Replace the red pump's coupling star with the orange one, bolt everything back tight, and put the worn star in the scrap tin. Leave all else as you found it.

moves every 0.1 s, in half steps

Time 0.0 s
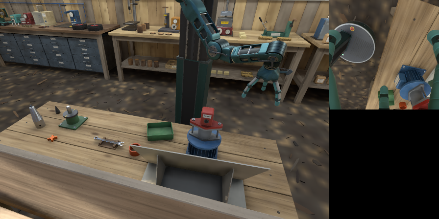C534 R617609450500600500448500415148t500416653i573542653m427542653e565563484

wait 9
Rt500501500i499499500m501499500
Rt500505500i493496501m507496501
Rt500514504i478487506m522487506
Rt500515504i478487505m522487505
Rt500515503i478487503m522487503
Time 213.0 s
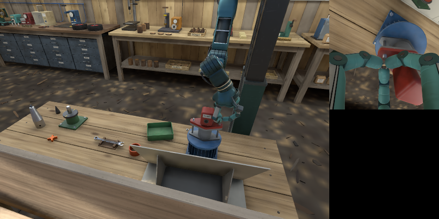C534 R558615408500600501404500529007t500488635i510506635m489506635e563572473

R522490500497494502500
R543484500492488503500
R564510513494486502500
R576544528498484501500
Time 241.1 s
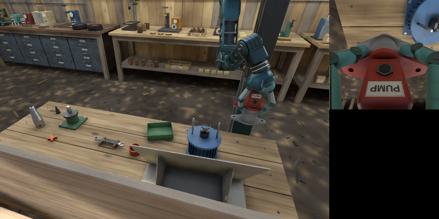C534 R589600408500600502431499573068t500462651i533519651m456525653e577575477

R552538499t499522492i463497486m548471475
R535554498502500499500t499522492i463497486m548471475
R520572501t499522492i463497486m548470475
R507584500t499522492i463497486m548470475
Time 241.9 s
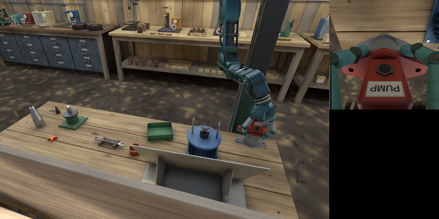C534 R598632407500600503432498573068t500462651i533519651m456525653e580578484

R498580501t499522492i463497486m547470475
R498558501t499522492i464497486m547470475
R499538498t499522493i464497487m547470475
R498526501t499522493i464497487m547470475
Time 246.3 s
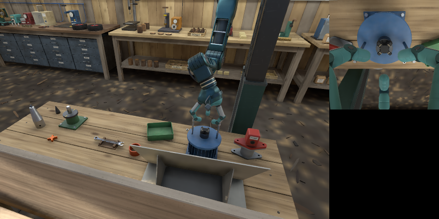C534 R544616410500600500432500573050t500467638i528516638m471517638e561575480

R500526500
R500550500
R501560502
R503558501
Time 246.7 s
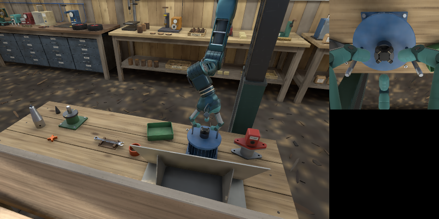C534 R543626410501600500432500573050t500467638i529516638m471517638e562575481

R503550501
R500538500
R498530501
R498524501
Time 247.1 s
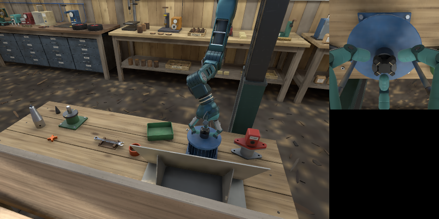C534 R544634411501600500432500573050t500467638i529516638m471517638e562576482

R501514502
hold
hold
Rt500505499i496498499m504498499
hold
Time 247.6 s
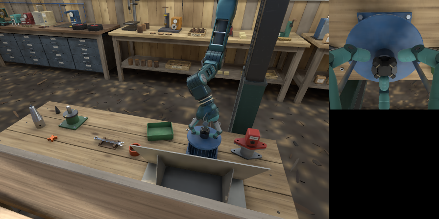C534 R544635411500600500432500573049t500467638i528516638m471516637e562576482

Rt500504499m504498499
Rt500502499i496498499m505497499
Rt500507500i495497500
Rt500506500i495497500m504498500
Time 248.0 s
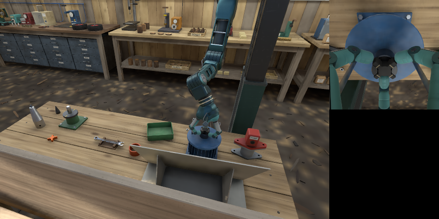C534 R544635411500600500432500573038t500472637i524514637m477514636e562576482

Ri495497500m504498500
Rt500500498i496498497m504498498
Rt500503496i492496494m508496495
Rt500506495i489494492m511494493
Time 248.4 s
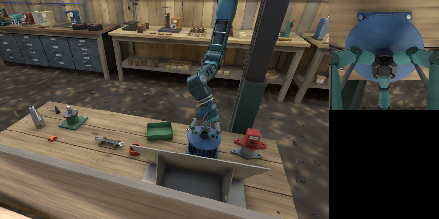C534 R544635411500600500432500573033t500475636i521512637m478513636e562576482

hold
hold
R500490500m509495495
R500480500
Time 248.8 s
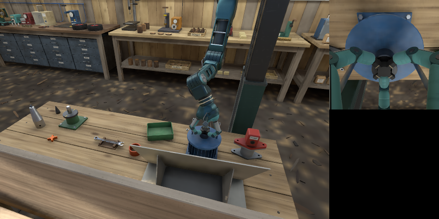C534 R544634411500600500432500573033t500475636i521512636m479512635e562576482

R502472499t500505497i492495495m508496496
R502466499
R500450500
R500436500
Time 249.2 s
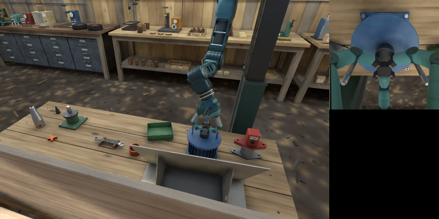C534 R544627410500600500432500573033t500475636i521512636m479512635e562576482

R500430500t500504498i493496496m506496497
R500436500
R500460500
hold
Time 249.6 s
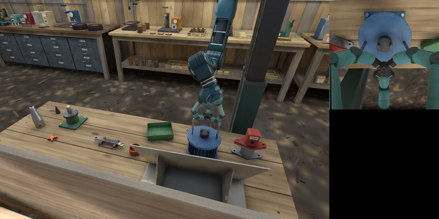C534 R544614410500600500432501573033t500475636i521512636m479512635e561575480

hold
R500500500
R493498504
R459494522500510500500
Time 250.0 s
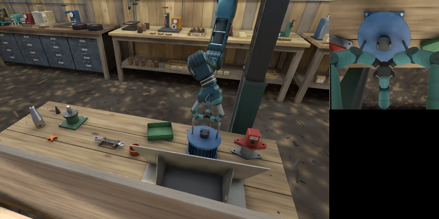C534 R543614411500600500432500573033t500475636i521512636m479512635e561575480

R425490543497520499500
R409494555496526498500
R407502559499526498500
R413516560502528499500
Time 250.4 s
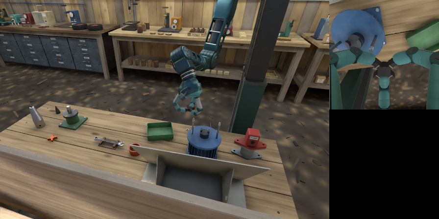C534 R523613423502600498447503585033t500475636i521512636m479512635e556576486

R419530559503530501500
R423544558503530501500
R426550559503530501500i493496495
R427554560502532503500
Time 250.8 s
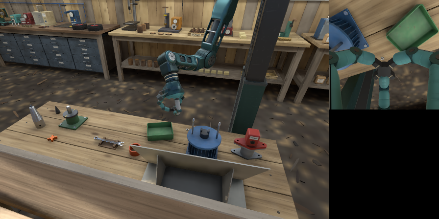C534 R507623436502600499468501595033t500475636i521512636m479512635e552576492

R430554561502532503500i492495495m507496496
R432556560501532502500t500505497i491495494m508495495
R437552556499532503500t500506497i490494494m509494495
R461532535501520504500
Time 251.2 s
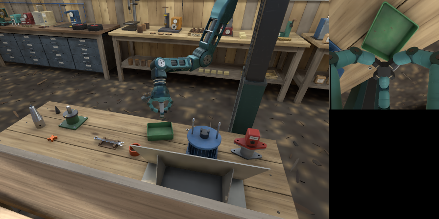C534 R493634448501600499491501600033t500475636i521512636m479512635e549577497

hold
R500500500t500505498i491495495m507495496
Rt500503498i493496496m506496497
R500504500m506496497
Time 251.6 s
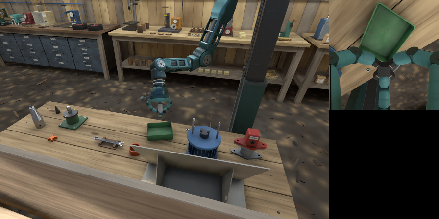C534 R492635449500600500492500600033t500475636i521512636m479512635e549577497

R498532504m506496497
R498562508m506496497
R498576511500502500500
R497576509t500504498i492495495m507495496
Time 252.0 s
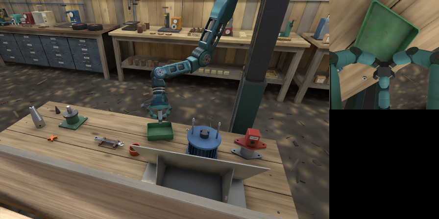C534 R492648451500600500492500600033t500475636i521512636m479512635e549576497

R496570508t500505498i491495495m508495496
R497564507t500506497i490494494m509494495
R499556503m509494495
R500550500m509494495
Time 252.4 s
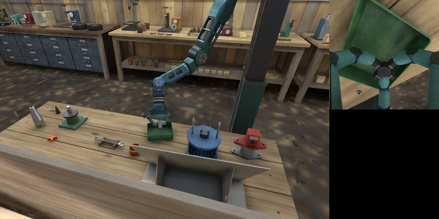C534 R491660452500600500493500600033t500475636i521512636m479512635e544574496

R500542500m509494495
R502532499m509494495
R500516500t500505498i492495495m507495496
Rt500503499i493496496m506496498
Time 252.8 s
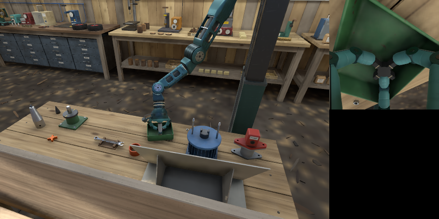C534 R491667452499600500493500600033t500475636i521512636m479512635e539571493

Rm506496497
Rm506496497
Ri495497497m505497498
Rt500501499i498499499m502499499
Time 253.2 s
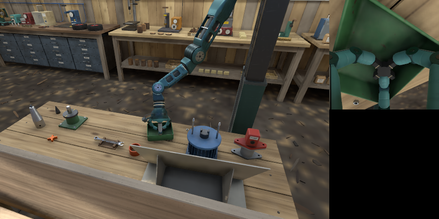C534 R491667452499600500493500600033t500475636i522512636m479512636e539571493

Rt500499500i501500500m499500500
Rt500498500i501501500
Rt500498500i502501500m499501500
Rt500497500i502501500m498501500
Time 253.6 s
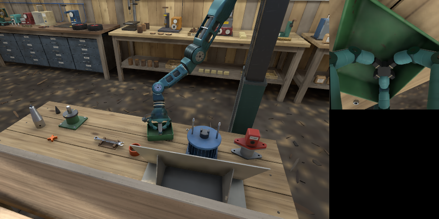C534 R491667452499600500492500600037t500473636i523513636m477513636e539571493

Rt500496500i503502500m497501500
hold
Ri503502500m497502500
Rt500496501
Rt500495501i503502500
hold
Rt500494502i503502501
Rm497502500
Rt500493502i504502501
R500496500
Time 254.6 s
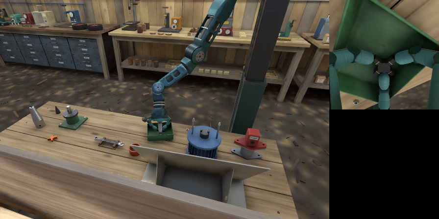C534 R491667452499600500493500600039t500473635i524514635m476514635e539571493

R499472498t500492502i504502502
R499444498
R500428500t500500501i500500501m500500501
R503426501t500504500i498499500
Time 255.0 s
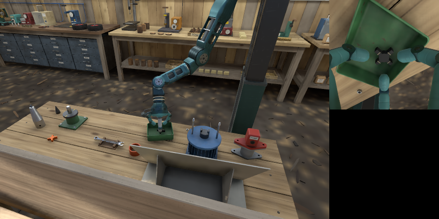C534 R491657451499600500492500600049t500465637i528516637m473516636e546575496

R506426491502496496500t500505499i498499499m501499501
R512428478504492495500
R522428450504484495500
R536432424503476493500
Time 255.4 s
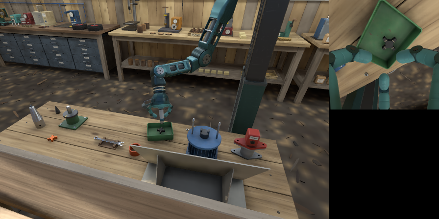C534 R494641446502600502486499599044t500470636i526515636m474515636e548576495

R545434408501474494500
R550438405501474497500
R551440406499476498500
R551440406497478499500
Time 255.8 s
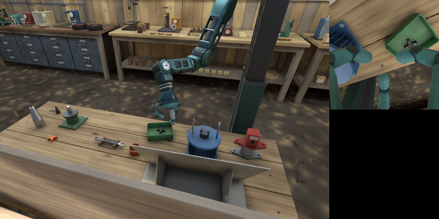C534 R504627426503600503467498594043t500470636i526515636m474515636e546572485

R551440406498480501500
R552440405497482502500
R553440407495484503500
R551442414495486503500
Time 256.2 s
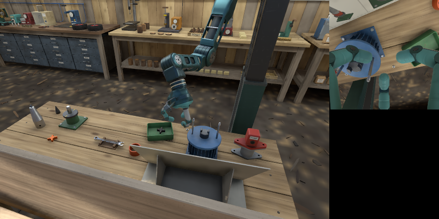C534 R516614406501600501455499589043t500470636i526515636m474515636e547567472

R531464446
R509488482
hold
hold
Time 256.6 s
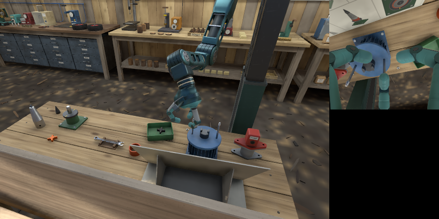C534 R520610398500600500452500588043t500470636i526515636m474515636e548564468

hold
hold
B503500500
B508500501
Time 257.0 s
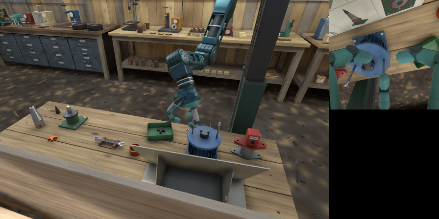C534 R519610399500600500452500588043t500470636i526515636m474515636e547564468

B514500502
B520500503
B526500503
B532500504
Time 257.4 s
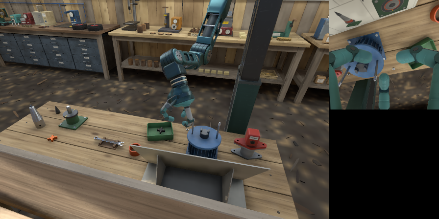C534 R514610400500600500451500587043t500470636i526515636m474515636e540564470

B537500505
B542500506
B547500506
B551500506
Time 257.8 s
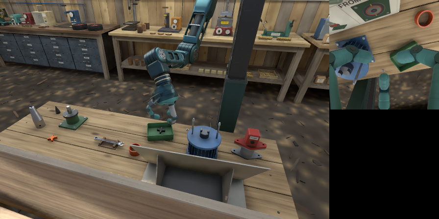C534 R497610405500600500450500587043t500470636i526515636m474515636e523564475

B555500506
B559501507
B563501508
B566501507
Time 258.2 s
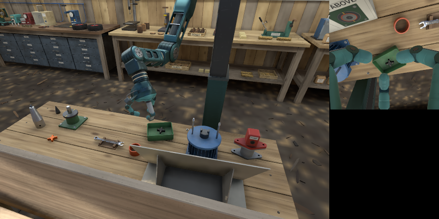C534 R475610411500600500448500585043t500470636i526515636m474515636e500564481

B569500506
B570500507
B572501508
B573501509
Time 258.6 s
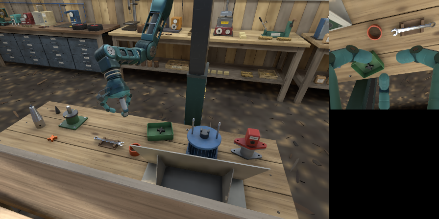C534 R448610418500600500446500584043t500470636i526515636m474515636e472564488

B573501507
B574500507
B574501508
B573501509
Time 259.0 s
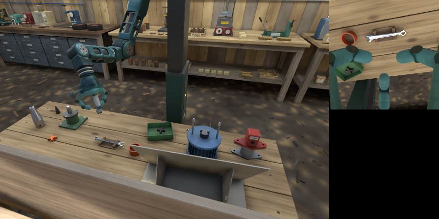C534 R420610424500600500444500583043t500470636i526515636m474515636e442564495

B572501508
B571500506
B568500507
B566500508
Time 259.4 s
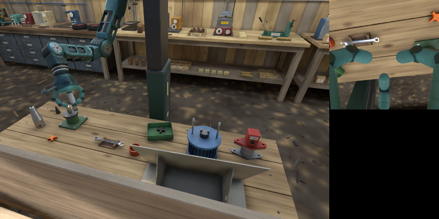C534 R395610429500600500443500582043t500470636i526515636m474515636e413564501

B563500508
B559500507
B556500507
B552500507
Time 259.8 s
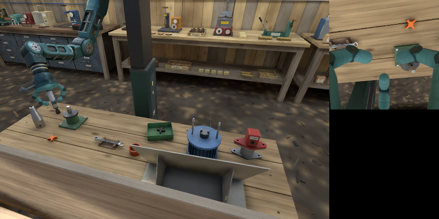C534 R369610433500600500441500581043t500470636i526515636m474515636e388564505

B547500506
B542500505
B538500504
B532500504
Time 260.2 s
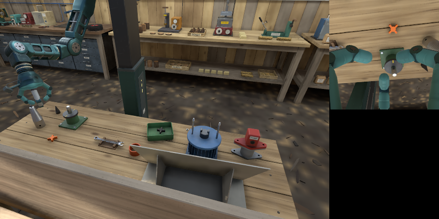C534 R352610436500600500440500580043t500470636i526515636m474515636e370564508

B526500504
B520500503
B515500501
B509500500
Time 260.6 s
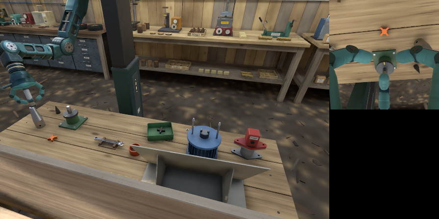C534 R345610437501600500439500579043t500470636i526515636m474515636e361564509

hold
hold
B500500500
R502504499
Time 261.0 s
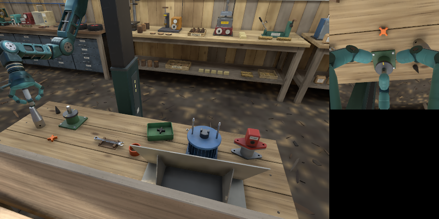C534 R344610437500600500439500579043t500470636i526515636m474515636e360564510

R498514501e500514500
R498528501e500530500
R498540501e500540500
R500548500e500542500
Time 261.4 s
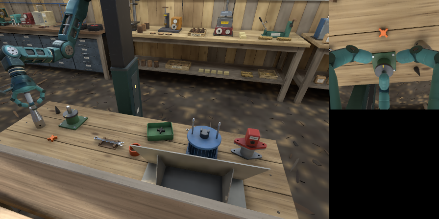C534 R343615437500600500439500579043t500470636i526515636m474515636e360569510

R500548500e500542500
R500546500e501542502
R500542500e500542500
R500540500e500542500
